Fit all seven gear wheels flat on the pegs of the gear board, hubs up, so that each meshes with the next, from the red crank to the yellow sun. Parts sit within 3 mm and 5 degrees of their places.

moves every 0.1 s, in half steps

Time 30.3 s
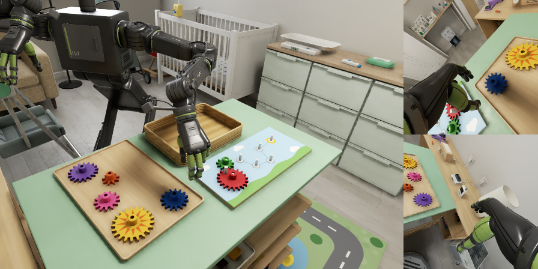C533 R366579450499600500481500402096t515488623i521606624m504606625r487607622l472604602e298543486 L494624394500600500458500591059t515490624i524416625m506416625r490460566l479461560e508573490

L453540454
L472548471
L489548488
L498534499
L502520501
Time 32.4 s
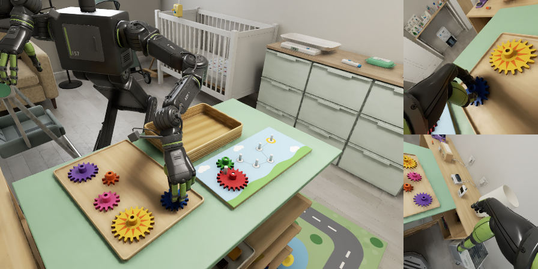C533 R366579450499600500481500402096t515488623i521606624m504606625r487607622l472604602e298543486 L486642387499600500459500591016t515469624i523438625m506439625r490460563l479461557e500580482

L502500501r500500497l501499497
L502490501
L503476500r500500497l500500498
L503458500r500500497l500500498e504476498
L504440501
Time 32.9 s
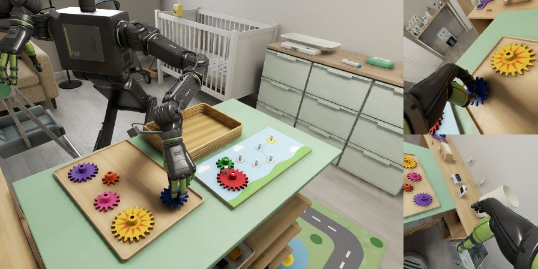C533 R366579450499600500481500402096t515488623i521606624m504606625r487607622l472604602e298543486 L486636387499600500459500591015t515469624i524439625m506439625r490460559l479460554e501578483

L511422509
L523416520r500499498l500499498
L548440539
L571474559
L583494569t501480493r499499499l500499499
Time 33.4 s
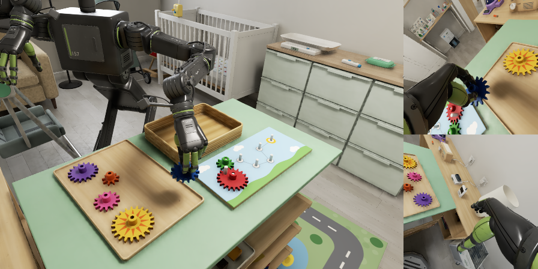C533 R366579450500600500481500402096t515488623i521606624m504606625r487607622l472604602e298543486 L496620395500600500459500591015t515469624i524439625m506439625r491459557l479459551e509572492

L584500571
L584502571
L583502569500498500500i498511496r500498500
L583502569
L584502571
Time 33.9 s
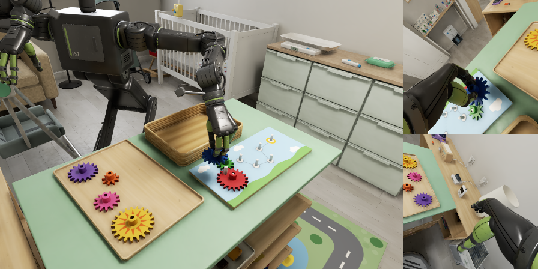C533 R366579450500600500481500402096t515488623i521606624m504606625r487607622l472604602e298543486 L518619415500600500458500591015t515469624i523439625m506439625r490457556l478458551e518566513

L584504571503500500500
L583506569
L575514563
L565526554
L542540534e502496525
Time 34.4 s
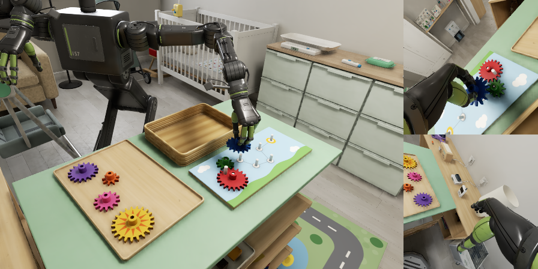C533 R366579450500600500481500402096t515488623i521606624m504606625r487607622l472604602e298543486 L539622432500600501458499591015t515469624i523439625m506439625r490457556l478458551e520560528

L522544517500498500500e501502511
L509532505t500480494e500502506
L504520501
hold
hold
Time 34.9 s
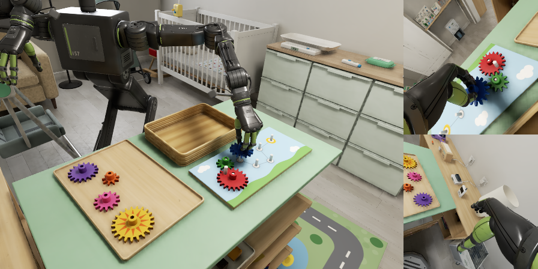C533 R366579450499600500481500402096t515488623i521606624m504606625r487607622l472604602e298543486 L541629434500600501457499590015t514469624i523439625m506439625r490457556l478458551e520561528

L504502501
hold
hold
L504504501499502502500
L504508501497506500500
L504512501497506500500
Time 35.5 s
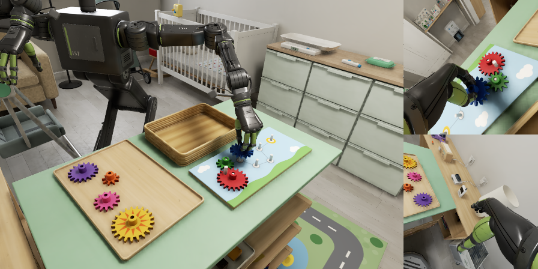C533 R366579450499600500481500402096t515488623i521606624m504606625r487607622l472604602e298543486 L541630434500600500459500591015t514469624i523439625m506439625r490457556l478458551e520561528

L504514501499504502500
L504514501
L504514501
L503514500
L503512500
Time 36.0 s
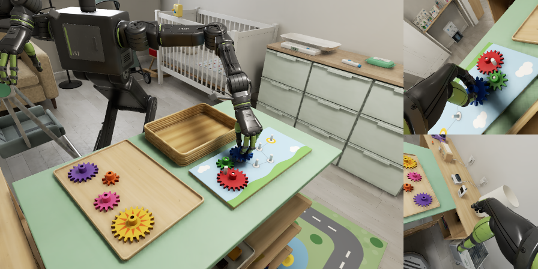C533 R366579450499600500481500402096t515488623i521606624m504606625r487607622l472604602e298543486 L541633434499600499460500592015t514469624i523439625m506439625r490457556l478458551e520561527

L504512501
L504514501
L503514500
L504512501
L504512501
